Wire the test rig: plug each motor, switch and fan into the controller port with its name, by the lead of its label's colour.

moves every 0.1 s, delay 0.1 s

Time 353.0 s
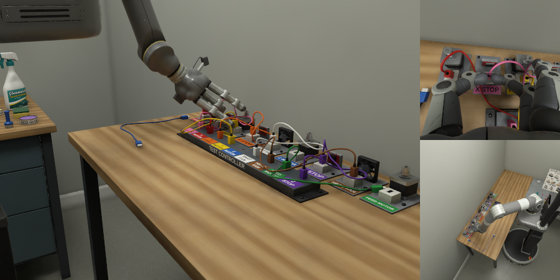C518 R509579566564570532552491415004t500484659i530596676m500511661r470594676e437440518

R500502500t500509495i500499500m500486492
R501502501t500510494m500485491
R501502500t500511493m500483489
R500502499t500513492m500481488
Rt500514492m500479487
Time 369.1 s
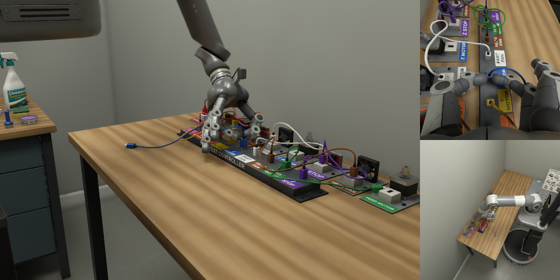C518 R524580497528569433411492455008t500482658i530594676m500514660r470595676e468446511

R500505498501499500500t500523485i500503499m500466474r500503499
R500507497501498499500t500526481i500502499m500461467r500502499
R500508498t500527481i500500501r500499500
R500509498t500527480i500498501
hold
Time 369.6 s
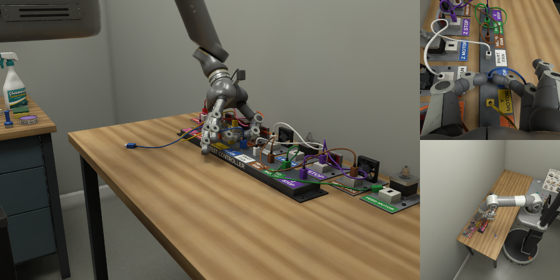C518 R524581497530570435412494453008t500483659i530597675m500514660r470596675e468446511

hold
R500506498
R501508498
R501509497
hold
R500507498
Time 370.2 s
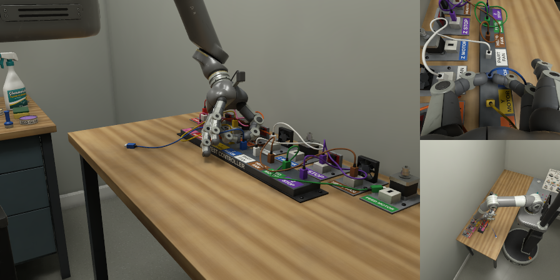C518 R524582497530570435412494453008t500483658i530595676m500515660r470595676e468447511

R500505499
hold
R500504499
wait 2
R500502500t500525482i500503499m500463470r500503499
R500500501t500514491i500514492m500477485r500514493
R500500501t500500498i500521488m500498497r500518490
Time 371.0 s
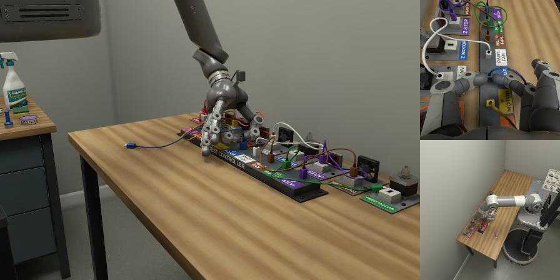C518 R524581497530570435412494453008t500483659i530597676m500514660r470597675e468447511

R499499502t500495500i500521487m500506500r500522486
R498496505t500494499i500517487m500507499r500518487
R497492508m500507500
R495487511t500498500i500505496m500503500
R492483514501499500500i500503497r500502498
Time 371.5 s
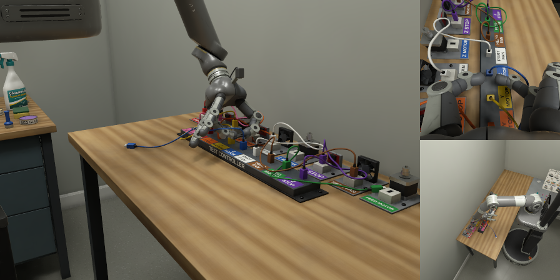C518 R523578501529570435412493453020t500478658i530620661m500521660r470624658e466444511

R483481511506493499500i500505496m500499500
R474479505511486499500
R467479500513483500500
R462482499515481502500
R458487499516479504500
